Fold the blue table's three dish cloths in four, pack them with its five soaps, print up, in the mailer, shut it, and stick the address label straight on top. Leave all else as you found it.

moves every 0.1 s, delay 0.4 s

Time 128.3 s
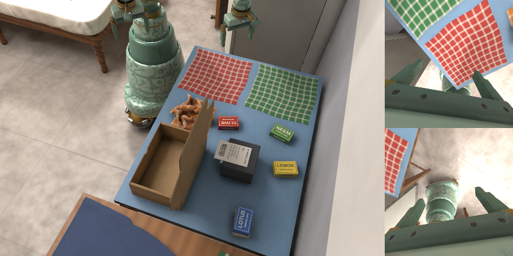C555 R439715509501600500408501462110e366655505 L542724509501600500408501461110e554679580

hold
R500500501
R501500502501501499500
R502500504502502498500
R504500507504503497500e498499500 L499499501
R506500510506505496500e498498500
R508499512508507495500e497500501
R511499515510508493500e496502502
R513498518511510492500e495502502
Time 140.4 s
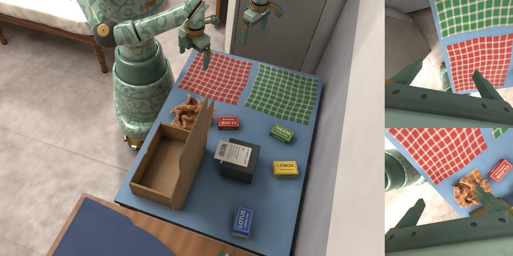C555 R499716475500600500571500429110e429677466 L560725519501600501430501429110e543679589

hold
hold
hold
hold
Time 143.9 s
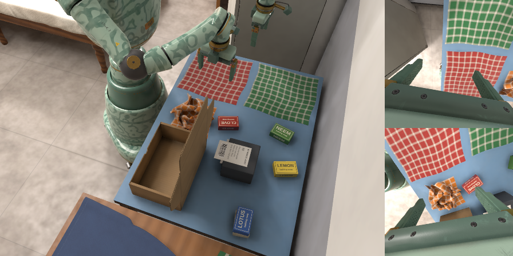C555 R523716461500600500590500456110e463677428 L567724521501600500456501410110e528679583

hold
hold
R498501501500500500460 L497501500500502500460 B500500501
R498504502500500500460 L495502498500505500460
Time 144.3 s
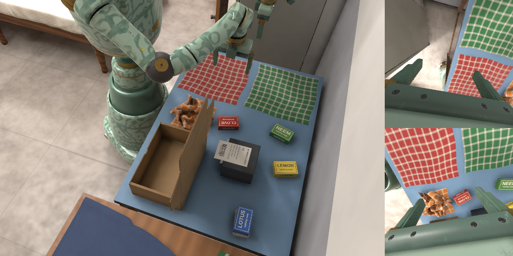C555 R533716466500600500594500466110e474677427 L570725530500600500466501406110e526679587

R496507503500500500460 L492504497500510500460
R494509505500500500470 L489505496500514500463
R493510505 L486506496500516500500
R493510505 L486507496500516500500
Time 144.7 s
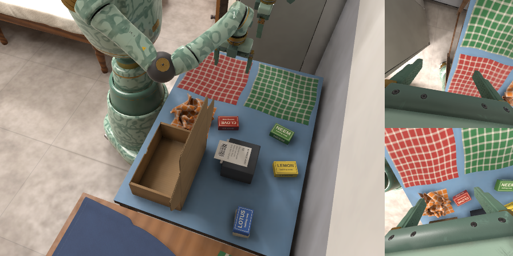C555 R533716466500600500594500466089e475677427 L570725531500600500466501406109e525679587

R493511505 L486508495500516500500
R494511505 L486507495500516500500
R493512506 L486507495500517500500
R493511506 L486507496499517500500
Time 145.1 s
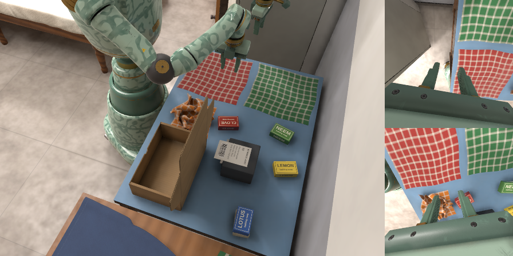C555 R531720468500600500594500466040e473680427 L565727529501600500446501416041e523682588

R493511506 L486507495499516500500
R493511505 L486507495500516500500
R493511505 L486507495500517500500
R493511505 L485507496500517501500
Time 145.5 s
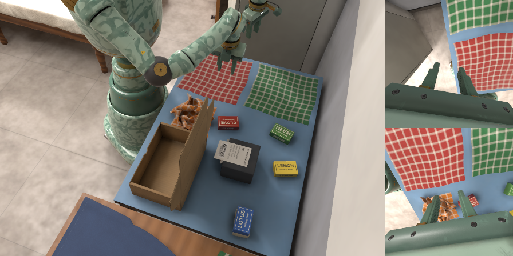C555 R528726471500600500594500466040e471684428 L559731527501600500426501432041e521685589

R493511506 L485507496500516501500e493509498
R493511506 L486507495500516500500
R493511505e493510505 L486507495500516500500
R493511505 L487507495500516500500
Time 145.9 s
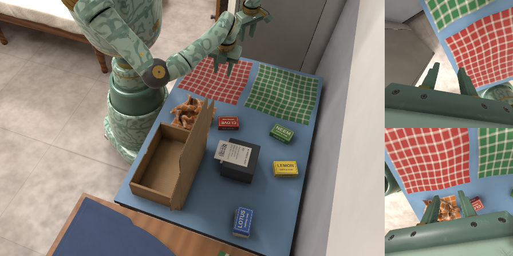C555 R526730472500600500594500466040e469686429 L554734525501600500413501450041e519687589

R493512506 L486507496500516500500
R493512506 L486508496500517500500
R493515505 L486512497500517500500
R493519504 L485517499500516500500
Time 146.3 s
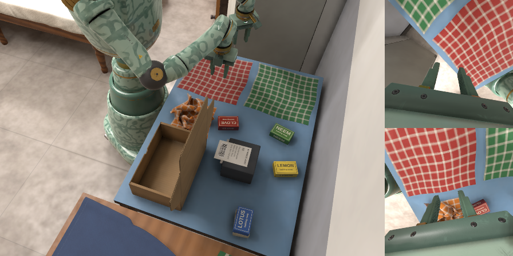C555 R523735475500600500594500466040e466690431 L547737523500600500404500473041e517691588

R492524505 L485523501500516500500
R492527505 L485527502500516500500
R493527504 L486527503499516500500
R493526503 L487525503499515500500
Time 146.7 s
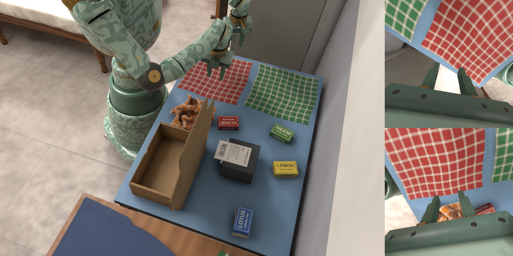C555 R520742477500600500594500466040e463694433 L541742521500600500400500502041e513694588

R495519503 L490519503500511499500
R497512502 L493512501500507499500
R498505501 L497506500
hold
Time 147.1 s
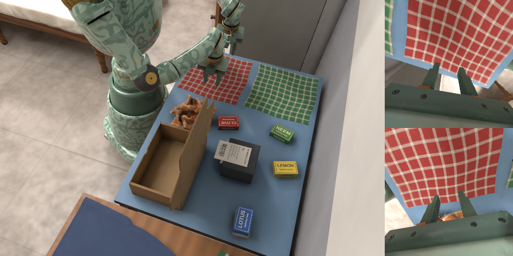C555 R517752479500600500594500466040e460698435 L535752522500600500403500523041e509698589

hold
hold
R500500500
hold
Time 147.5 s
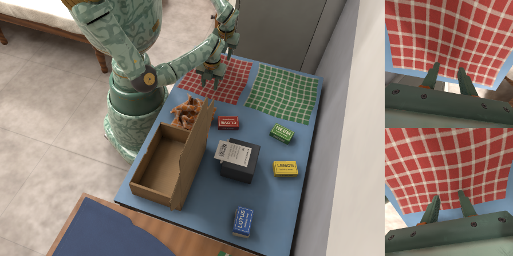C555 R516759480500600500594500466040e458700436 L532759523500600500406500535041e506700590

R500501500 L500500501
R499502500 L500502501
R499502500 L499503500
R500502500 L499502500
R500502500 L500502500
R500502501 L500502500
R500502500 L499502500
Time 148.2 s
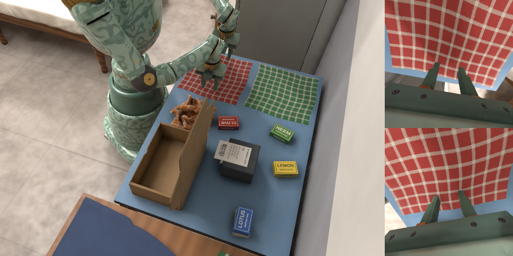C555 R515759480500600500594500466040e458700436 L532759523500600500406500534041e506700590

R500502500 L499503500
R499503500 L500503500
R499503500 L500502500
R500502500 L500502500
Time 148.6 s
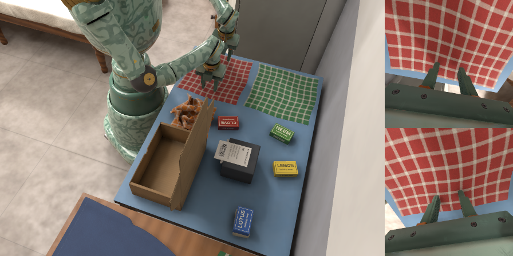C555 R516760480500600500594500466040e458700437 L532760523500600500406500534041e506700590

R500502500 L500502500
R500502500 L500502500
L499503500
L500503500
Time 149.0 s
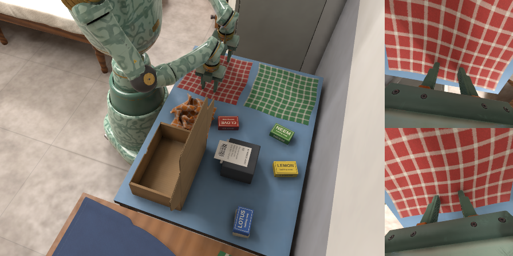C555 R515762480500600500594500466040e457700437 L532761523500600500406500534041e506700590

L500502500
hold
hold
R500503500500500500493 L500502500500500501493
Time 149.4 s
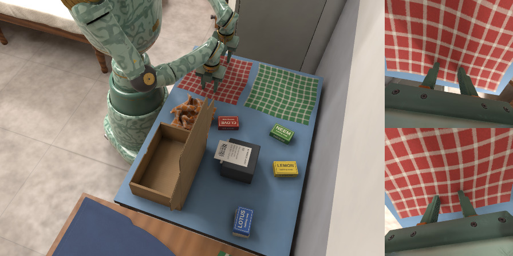C555 R516762480500600500594500466040e457701437 L532763523501600500406500534041e505701590

R500502500
R499502500500500500493 L500502500500500500493
hold
R499502500500500500493 L499502501500500501493
hold
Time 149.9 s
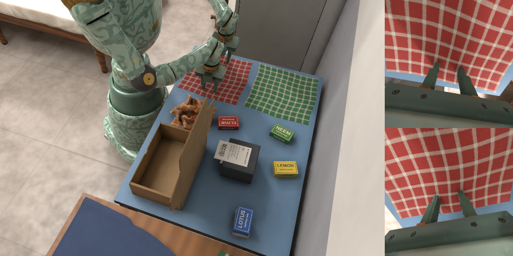C555 R516762480501600500594500466033e457701437 L532763523500600500406500534034e505701589

R500502499500500501493 L500502500500500500493
hold
R500502500499500500495 L499502501500500500495
hold
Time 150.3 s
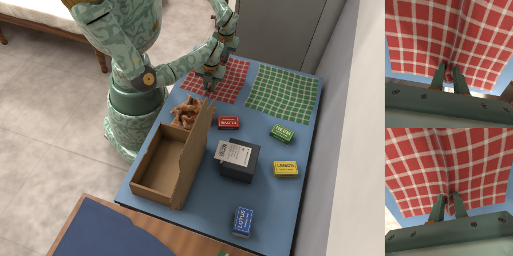C555 R516762480501600500594499466020e457701437 L532763523500600500406500535020e505701590

R499502500500500500497 L499503501500500501497
hold
L499502500501500501497
hold
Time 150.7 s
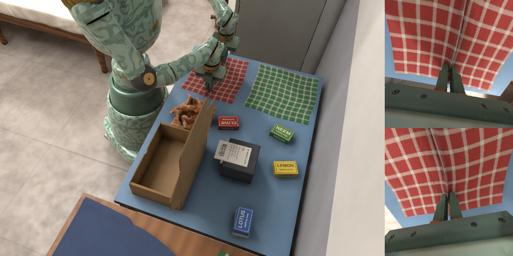C555 R516762480500600500594500466006e457701437 L532763523501600500406501535007e505701590

R499503499500500500497
L499503501500499500504
R499502500
R499502500500500501504 L499502501
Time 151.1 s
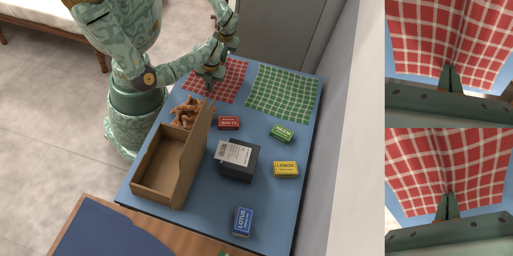C555 R516762480501600500594499466002e457701437 L532763523500600500406500535002e505701589

hold
hold
hold
L499503500
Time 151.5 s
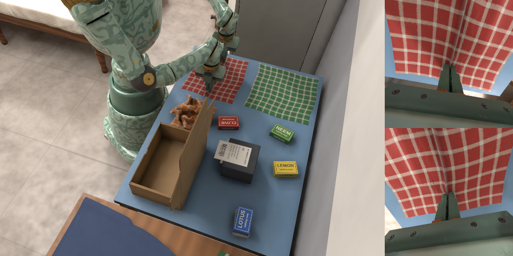C555 R516762480501600500594499466002e457701437 L532763523501600500406501534002e505701589

R499503500
hold
L499502501
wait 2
R500499499 L500499500
R501494499 L500494500
R502486499 L501485500
R502479499 L502479500500501500500
R503475499 L502476500
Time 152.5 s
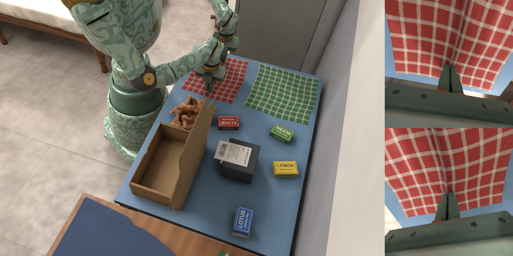C555 R516762480500600500594500466002e457701437 L532763523501600500406500534002e505701589

R504475498 L503475499
R505475497 L504475499500500501500
R506476497500501501500 L505475498
R509476497 L508477498
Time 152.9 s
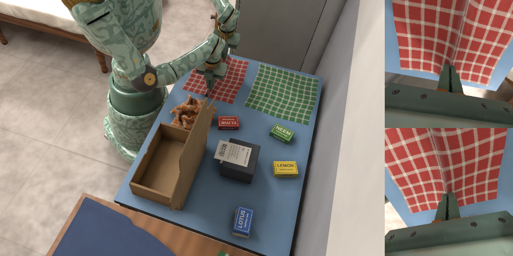C555 R516756480500600500594500466002e458699436 L533757523500600500406500535002e507699590

R511477496 L511478497
R512478495 L513478496
R513479495 L513478495
R514480495 L514480495
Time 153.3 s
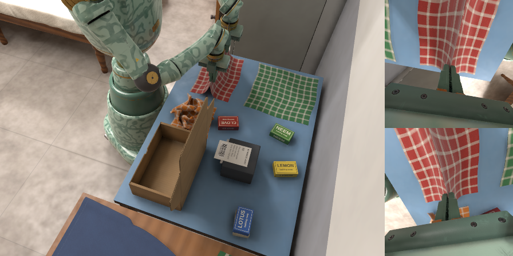C555 R519746479500600500594500466002e462695433 L534746522500600500406500535002e511695590

R515482495 L515483495
R518488493 L518488494e506494489
R520493492 L520493492
R521497492 L521497492
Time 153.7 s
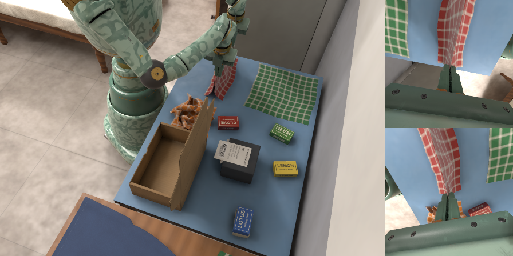C555 R525735476499600500594500465002e469688432 L540736520499600500406499535002e518689587

R520499492 L521499492
R516499494 L516499494
R510499496 L510499497
R504500498 L504500499
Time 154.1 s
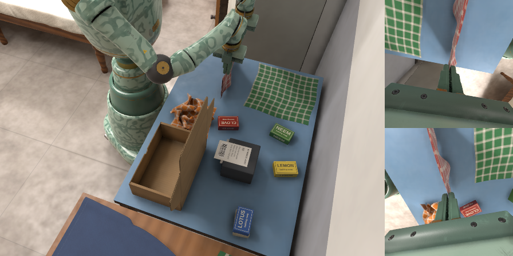C555 R532730474499600500594501465002e473685434 L547731517499600500406499534002e520687583

R501500499
L500500500
hold
hold
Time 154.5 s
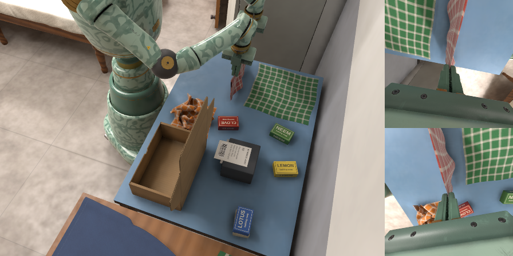C555 R539730471499600500594501465002e476683436 L555731515499600500406499535002e522685578

hold
R499499500
hold
hold
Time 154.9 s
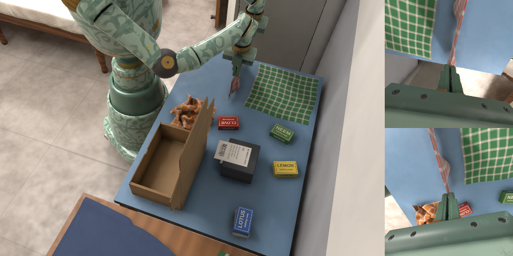C555 R539730471499600500594500465002e476683437 L555731514499600500406499534002e522685578

hold
hold
hold
hold
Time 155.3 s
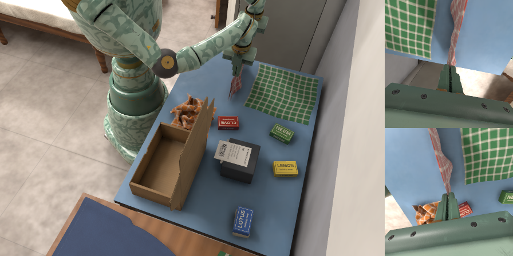C555 R539730471499600500594500465002e476683436 L555731514499600500406499535002e522685578

hold
hold
hold
hold
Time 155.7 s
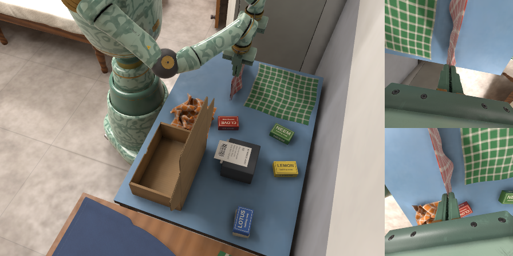C555 R539730471499600500594501465002e476683436 L555731514499600500406499534002e522685578

hold
hold
hold
hold
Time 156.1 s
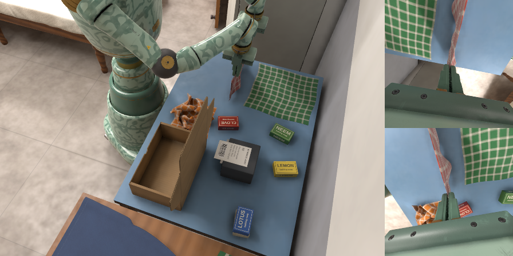C555 R539730471499600500594501465002e476683436 L555731514499600500406499534002e522685578

hold
hold
hold
hold
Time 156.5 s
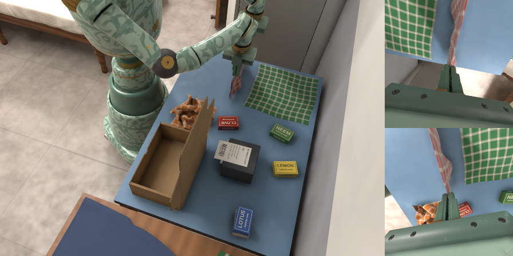C555 R539730471499600500594501465002e476683436 L555731514499600500406499534002e522685578

hold
R497501500499500499500 L498501501499500499500
R495503501499500497500e493508498 L495502502499500497500
R491506503499500495500e489512497 L491505504499500495500
R488508504498500494500 L488507505498500494500
R487509505497500493500 L487509505498500493500
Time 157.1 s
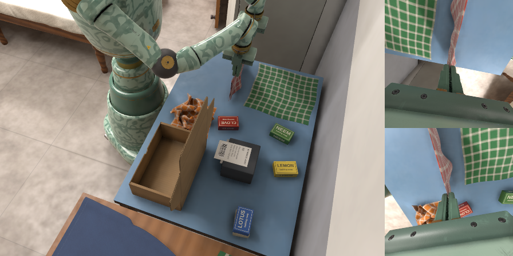C555 R539730471500600499594500465002e476683436 L555732514500600499406500534002e522685579

R487510505497499493500 L487510505498500493500
R487510505497499493500 L487510505497500493500
R486511505497500493500 L486510505497500493500
R486511505497500493500 L486510505497500492500
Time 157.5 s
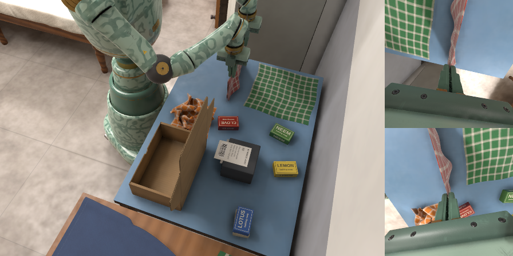C555 R535733472508600497593492465002e472687435 L551734516507600497406508534002e519688583

R487510504497500492500 L487510505497500492500
R487511505498500492500 L487511505498500493500
R487511505498500493500 L487511505498500493500
R487510504497500493500 L487511505497500492500
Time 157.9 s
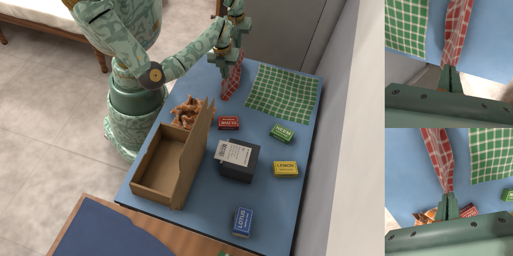C555 R529738475518598493592480466002e465692433 L545739518518598493408520534002e514693589

R487510504497500492500 L487510505497500492500
R486511505497500492500 L487510505497500493500
R487511505497500493500 L487511504497500493500
R488511504497500492500 L488511505498499492500
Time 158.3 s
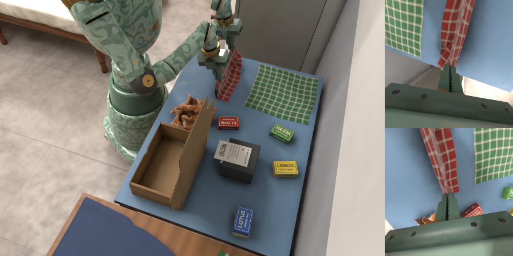C555 R524742477530595489589469467002e458697431 L540743520529595489411531533002e508697595

R487511504497499492500 L488511505498499492500
R487511504497499492500 L488511505497500492500
R488511505497500492500 L488511505497500491500
R487511505497500492500 L488511505497500492500
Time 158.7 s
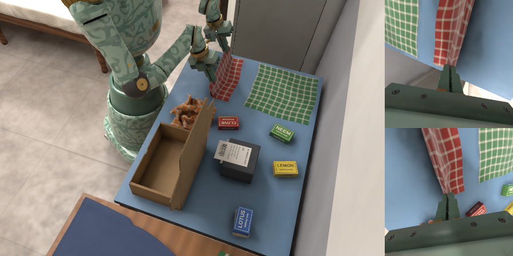C555 R518747479540590485585457469002e451701431 L534748522540590485415543531002e502700601

R487511504497500492500 L488511505497500492500
R488511503497500493500 L488511504497500493500
R490511503497500494500 L490511504498500494500
R493509503498500495500 L493509503499500495500
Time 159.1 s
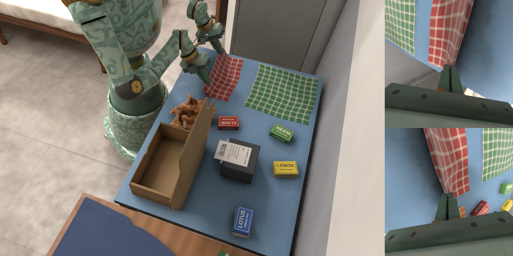C555 R513752481551584482579446471002e445703431 L529753524551584481421554529002e496702606

R496506502499500497500 L496506502499500497500
R498503500 L498503501
hold
hold
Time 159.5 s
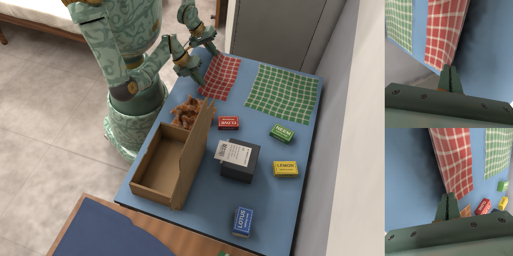C555 R508757482559578478573437474002e441706432 L524758526559578478427563527002e491703609

hold
R499499500500500500516 L500499500500500499516
hold
L499500500
hold
